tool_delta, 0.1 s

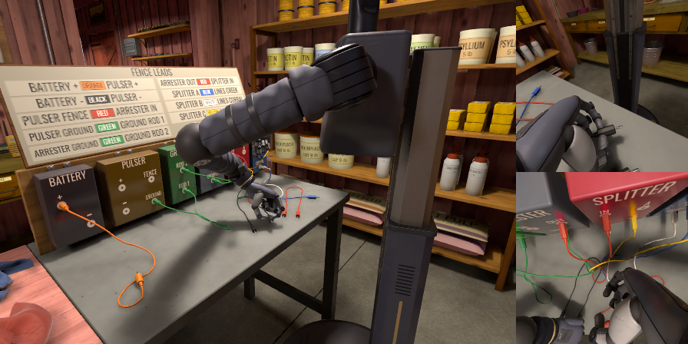R -12 277 1086, -4 48 -87, -13 87 48, 16, tips 17 25 106, 17 69 108, 7 43 74, -10 41 66, -22 39 59. L 31 446 847, 10 91 -41, -97 -1 -26, 2, tips 18 -34 106, 20 -58 108, 6 -44 63, -10 -42 57, -22 -42 51. Base. Camera 471, -1 31 95, 100 2 0

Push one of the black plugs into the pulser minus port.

R500500500500500500501t500500500i500501500m500500500r500500499l500500500 L535521483493499502498t501491496i501510495m500499499r500500500l501500500 B500500500
